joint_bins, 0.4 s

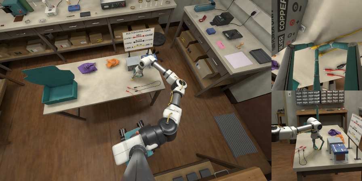R joints 66 51 -61 77 -97 75 26, 658 -242 833, 20 28 -94, -98 13 -17, 20, tips 0 -18 200, 12 6 167, -16 9 200. Torso joints 318. Base. Camera 85 -32 1820, 37 -15 -92, -38 -93 0

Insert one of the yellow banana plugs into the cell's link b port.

127 128 128 128 128 127 128 29 128 128 128 128 128 128 128 128 128 128 128 128 128
